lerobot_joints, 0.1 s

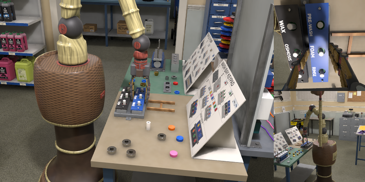R joints 14 7 42 108 1 24 67, 444 -103 873, 0 0 -100, 99 14 0, 60. Torso joints 243. Base. Camera 736 -1305 1498, -22 87 -43, 97 26 2
{"j1.pos": 14.2, "j2.pos": 6.7, "j3.pos": 41.6, "j4.pos": 108.2, "j5.pos": 0.6, "j6.pos": 23.6, "j7.pos": 67.0, "grip.pos": 45, "t1.pos": 243.2, "forward.pos": 0.0, "left.pos": 0.0, "turn_left.pos": 0.0}

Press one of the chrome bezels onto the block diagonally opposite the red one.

{"j1.pos": 14.2, "j2.pos": 6.3, "j3.pos": 41.4, "j4.pos": 108.3, "j5.pos": 0.6, "j6.pos": 24.1, "j7.pos": 67.0, "grip.pos": 45, "t1.pos": 243.2, "forward.pos": -0.1, "left.pos": 0.0, "turn_left.pos": 0.0}
